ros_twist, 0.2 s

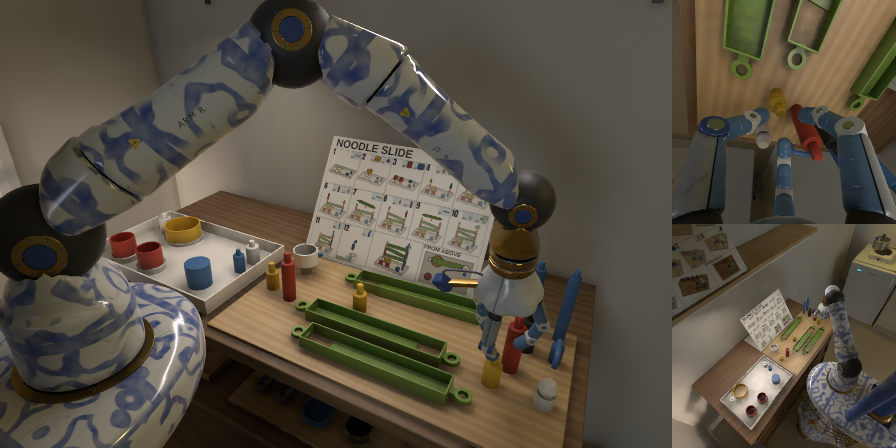R 426 -441 98, 17 -2 -98, 97 -17 17, 39, tips 0 -27 147, 24 14 147, -24 14 147. Base. Camera -151 -484 554, 78 45 -44, 50 -87 0

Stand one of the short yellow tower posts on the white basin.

twist: {linear: {x: -0.002, y: 0.005, z: -0.047}, angular: {x: 0.00, y: 0.00, z: 0.00}}
gripper: {position: 0.039}
thumb: {thumb_x: 0.000, thumb_y: 0.000, thumb_z: 0.000}
index: {index_x: 0.000, index_y: 0.000, index_z: 0.000}
middle: {middle_x: 0.000, middle_y: 0.000, middle_z: 0.000}
cmd_vel: {linear: {x: 0.000, y: 0.000}, angular: {z: 0.00}}
